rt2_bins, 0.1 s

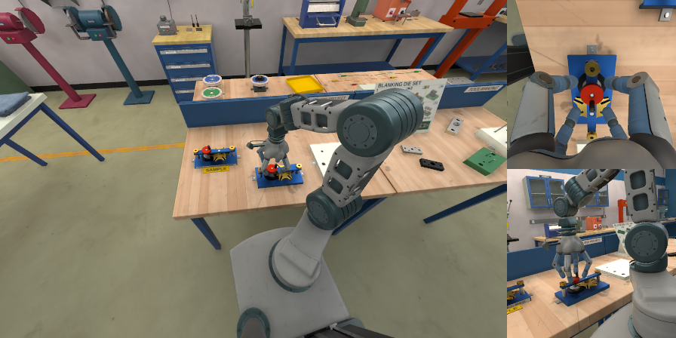R 432 -50 94, 0 0 -100, 60 -80 0, 68, tips 0 -45 157, 43 0 157, 0 43 157, -43 0 157. Base. Camera 11 145 683, 58 -15 -80, -25 -97 0

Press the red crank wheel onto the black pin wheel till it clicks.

0 126 124 134 128 128 128 109 128 128 128 127 128 128 128 127 128 128 128 128 128 128 128
